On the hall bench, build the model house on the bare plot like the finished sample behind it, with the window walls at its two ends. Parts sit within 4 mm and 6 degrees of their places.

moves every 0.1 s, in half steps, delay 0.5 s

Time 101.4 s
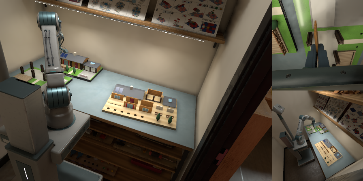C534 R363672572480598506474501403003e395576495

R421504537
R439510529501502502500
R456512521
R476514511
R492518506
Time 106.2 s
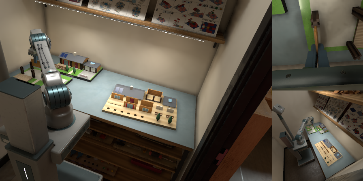C534 R325687589483598505473500404003e376610511

R502512499
R500512500
R500510500e490506497
R500510500e492504496
R500510500
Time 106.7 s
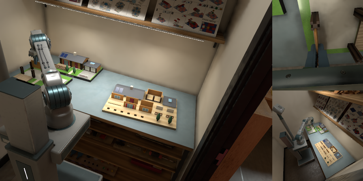C534 R325689589483598505473500404003e375611512

R500510500
R500508500
R502506499
R502504499
R500502500
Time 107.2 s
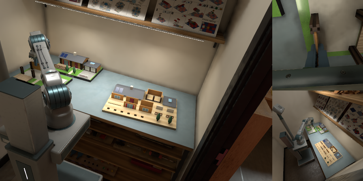C534 R325693589483598505473500404003e374612512

hold
hold
hold
R502500499500500500518
hold
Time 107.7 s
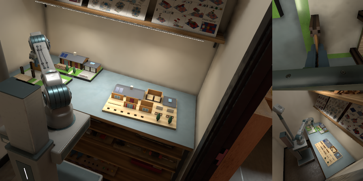C534 R325694589483598505473500404003e374613512

hold
hold
hold
hold
R500488500
R500474500
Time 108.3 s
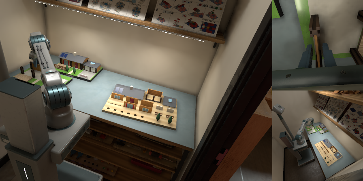C534 R325694589483598505473500404021e374613512

R503462500
R510460497
R534466489
R560472480500500497500
R585476473
R597482469499498498500
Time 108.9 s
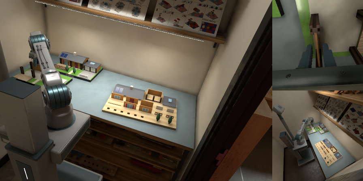C534 R325691589483598505473500404021e375611511

R603488467499498498500
R603492467
R602494466499500496500e542448473
R602496466e538456474
R602498466498498497500
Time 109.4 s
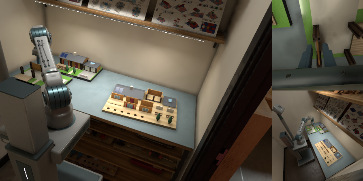C534 R339683585484599505473500404021e383593506

R605498466
R603500467500500497500
R602500466499500496500
R602500466
R603502467
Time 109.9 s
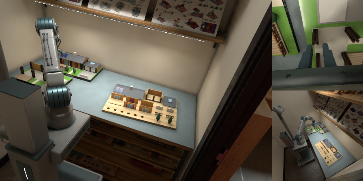C534 R367682575486599504474501403021e396579499

R603502467499498498500e538480484
R603502467499498496500
R603502467
R603502467
R603502467499498498500
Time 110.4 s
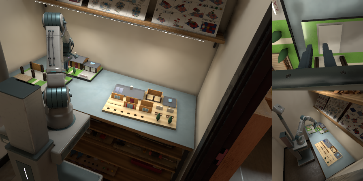C534 R395682566488599504475500403021e409571494

R602504466498498497500
R602504466
R603504467500500497500e534496492
R603504467500500497500
R602504466499500496500
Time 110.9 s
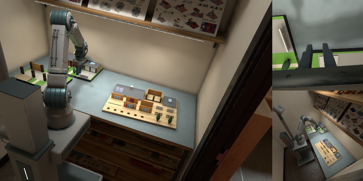C534 R422683557489599503476501403021e420567490

R602504466
R602504466499498498500
R602506466499498498500
R603506467499498496500e540508503
R603504467e538510504
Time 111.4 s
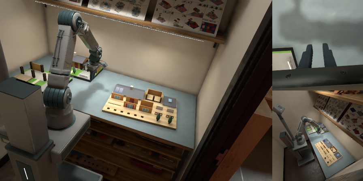C534 R450684548491600503477501403021e431566488

R602504466e542514503
R602506466499500498500
R602506466
R602506466499498496500
R602506466
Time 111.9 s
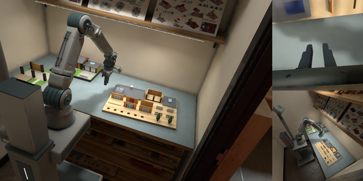C534 R477685539494600502478500402021e443568487

R603506467
R603508467500500497500
R602508466e551530501
R600506467500498497500
R596508468
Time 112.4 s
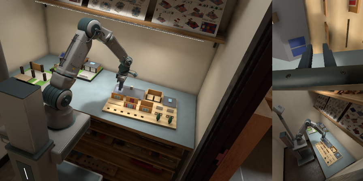C534 R505686529496600501479500402021e456573487

R590508470498500497500
R576508475
R558508481500500497500
R540508487
R524508492
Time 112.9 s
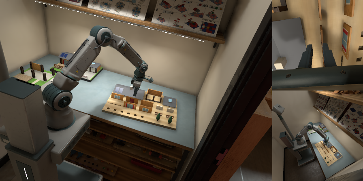C534 R532688521497600501480500402021e472582487

R510508497
R504506499
hold
hold
hold
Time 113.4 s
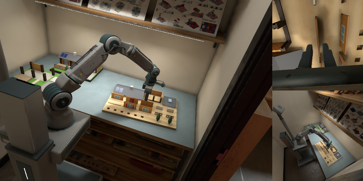C534 R549690515499600500480500402021e481588485

hold
hold
R497500500
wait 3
R502508499
R502518499499500498500
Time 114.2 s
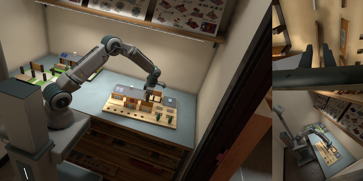C534 R550691515499600500480500402021e481589485

R502526499
R502530499
R500526497
R502518499
R500510500
R498506501
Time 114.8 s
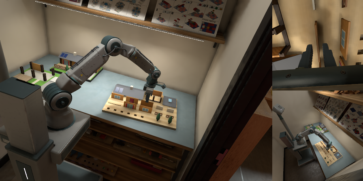C534 R550694515500600500480500402021e482590486

hold
hold
R499500498500500500479
hold
hold
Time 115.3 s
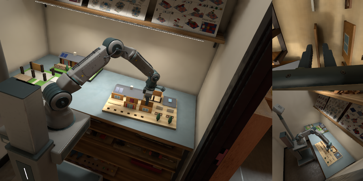C534 R550699514500600500480500402021e483592487

hold
hold
hold
R500490500e494496505
R500478500
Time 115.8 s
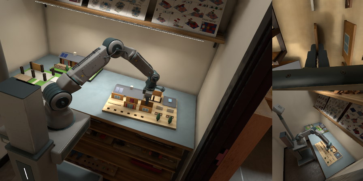C534 R550699514500600500480500402003e483592487

R500466500
R498454501
R486434505
R470420510
R446422518
R426436525
R410456530e432454499
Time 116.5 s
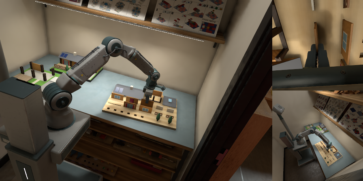C534 R550694514500600500480500402003e481589486

R404474532
R401488535500502503500
R400492533
R398494534
R397494536
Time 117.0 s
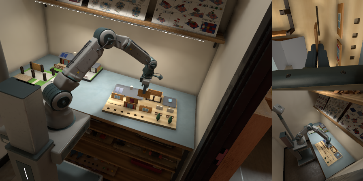C534 R537676519500600500480500402003e466576483

R398494534
R400494533501502502500
R400494533e449484496
R398494534
R399494536
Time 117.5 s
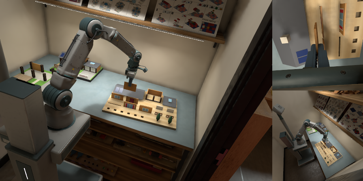C534 R510673528499600500479500402003e451567482

R398494534500502503500
R398492534
R398494534
R400494533
R400494533500502500500
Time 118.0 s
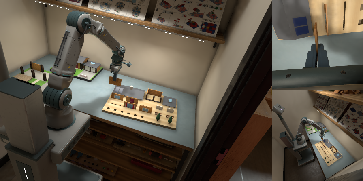C534 R482671537499600501478500402003e438563480

R398494534501502502500
R398496534
R398496534
R400496533e460508513
R398494534501502502500
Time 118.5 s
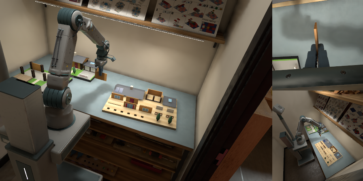C534 R455670546498600500477500403003e428562480

R398496534
R400496533
R400498533500500503500
R398498534
R398498534501502502500
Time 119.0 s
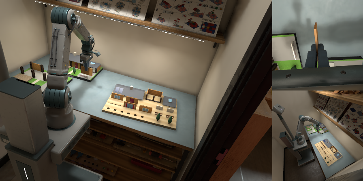C534 R428668555497600501476500403003e418563483

R399500532
R400500533e452528526
R401502535e449532529
R398504534501502502500
R399504532
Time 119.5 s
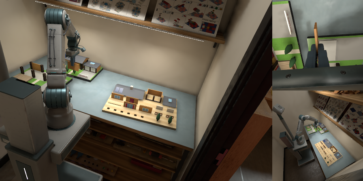C534 R400667565496600501475500403003e409568489

R400506533
R404510532
R412516529
R428520521500502503500
R448524517
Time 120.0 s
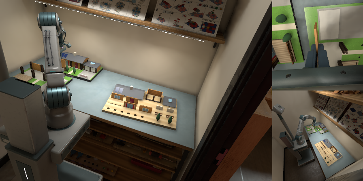C534 R373668574496600502474500404003e396577496

R473526510
R491522504
R500514500
R502508499
hold
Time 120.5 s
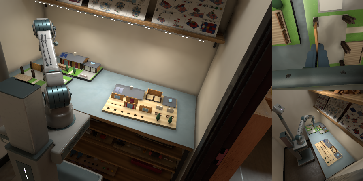C534 R350672581495600501473500404003e386590504

hold
hold
hold
R503500500
R504500499
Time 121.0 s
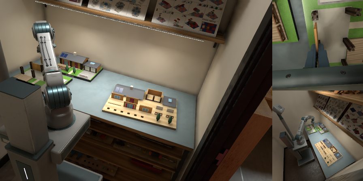C534 R348676582495600501472500404003e385592505

R507502500500500497500
R506504501
R503506500
R503506500500498500500
R502506499
R502504499
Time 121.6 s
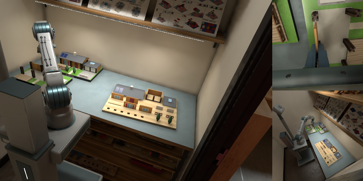C534 R349676582496600502472500404003e385592505

R502504499
R504502499
R504502499
R502502499
R499504498499500498500
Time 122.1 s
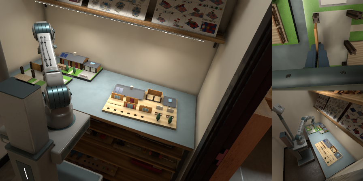C534 R349678582496600502473500404003e385592506

R497508500499500496500
R498510501499500496500
R498510501499500496500
R498508501499500496500
R499510498
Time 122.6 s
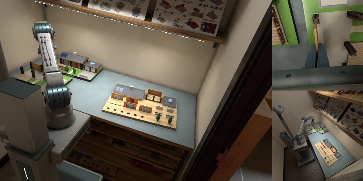C534 R350679582496600501473500404003e385592506

R499512498
R500510500
R500510500
R500510500
R502510499
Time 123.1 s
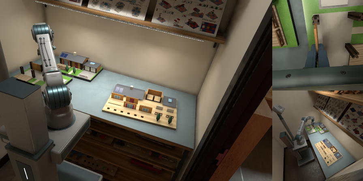C534 R349682582500600500473501404003e383595507

R502510499
R500510500
R500510500
R500510500e492506499
R502510499
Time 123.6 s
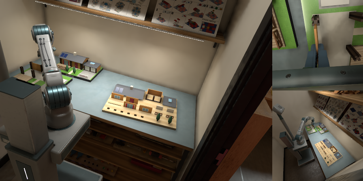C534 R349684582500600500473501404003e382596507

R500510500
R501512502
R501512502
R500510500
R502508499
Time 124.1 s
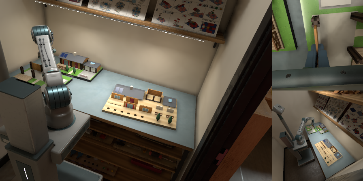C534 R349687582500600500473500404003e381597507

R502510499
R500510500
R500510500
R500510500
R502510499
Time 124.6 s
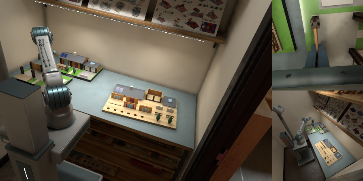C534 R349690582500600500473500404003e381598508

R500510500
R500508500
R500506500
hold
hold
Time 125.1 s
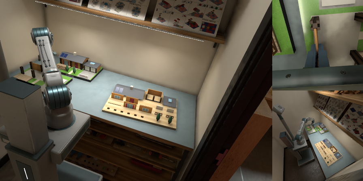C534 R349693582500600501473501404003e381600509

hold
R502500499500500500518
hold
hold
hold
hold
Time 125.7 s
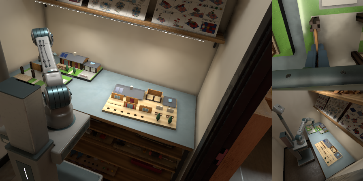C534 R349695583500600500473500404003e381600509

hold
hold
R500486500
R500472500
R504458499500504500500
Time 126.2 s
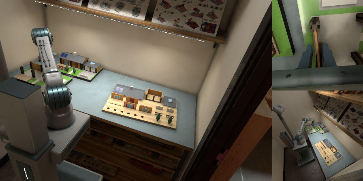C534 R349695582500600500473500404021e381600509

R512452496500508500500
R528456491503516500500
R545468483504526499500
R554478479504532499500
R559486478504536499500
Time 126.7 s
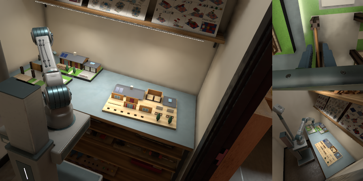C534 R349690582500600500472500404021e381598508

R563490477503538498500
R563492477503538498500
R563496477504536499500
R565498476504536499500e508472474
R565498476504538499500
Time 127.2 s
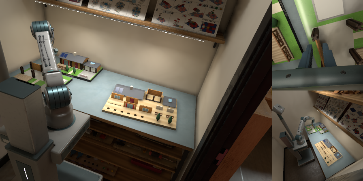C534 R361682578501600504450504413021e386586501

R560498477503538498500
R563500477503536498500
R563502477504536499500
R565504476504538499500
R565502476504538499500
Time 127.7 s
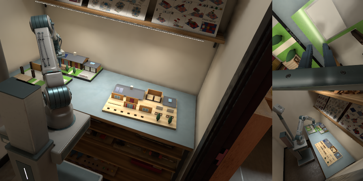C534 R378681572503600507423507436021e389578494

R563502477503536498500
R563502477503536498500
R563504477504538499500
R565504476506538498500
R564502475506536498500
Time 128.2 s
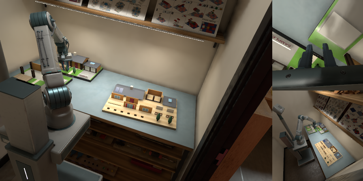C534 R395682565507599509406510467021e393573489

R562502476503536498500
R563504477503538498500e500498497
R565504476504538499500e500498497
R564502475504536499500
R565502476504536499500
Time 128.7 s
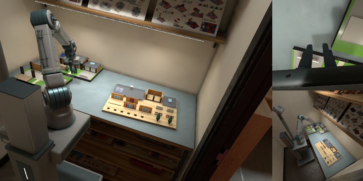C534 R412682559512599510401512501021e395570486

R565504476504538499500
R564504475504538499500
R564504475503538498500
R565502476505538496500
R562504476504536499500
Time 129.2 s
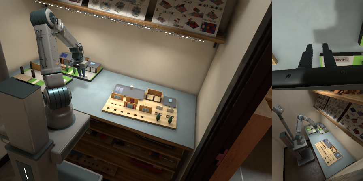C534 R429684552516598509407511536021e397569486

R564504475504536499500
R565504476504538499500
R562504476504538499500
R564504475503536498500
R564504475505536496500
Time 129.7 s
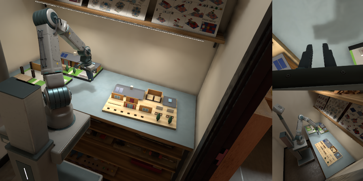C534 R446685546519598507426510566021e400569487

R564504475506536498500
R561504474504536499500e514512522
R562504473504538499500e514516525
R562504476504538499500
R564504475504538499500
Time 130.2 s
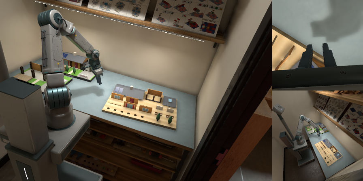C534 R463686539522597503453508588021e404570491

R564506475504536499500
R561508474503534498500
R558508477503534498500
R548508481504530499500
R538508484504522499500
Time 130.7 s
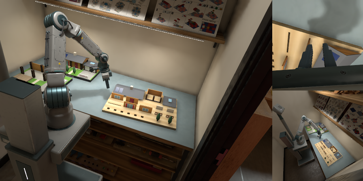C534 R480687532523597499486504599021e409574497

R526508488502516499500
R515508494502510499500
R508508497
R502506499
hold
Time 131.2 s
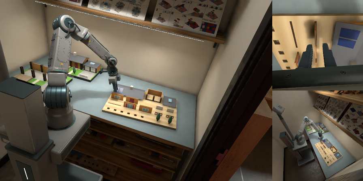C534 R494689527523597496515501599021e417578503

hold
hold
hold
R500510500498502501500
R502520499
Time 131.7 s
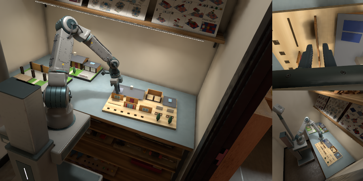C534 R496691526524597496519500598021e418579505

R502530499
R499534498
R499528498
R500518500
R500510500
R500506500
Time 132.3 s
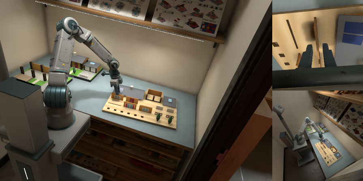C534 R496695526523597495520501598021e420581507

hold
hold
R500500500498500501479
hold
hold
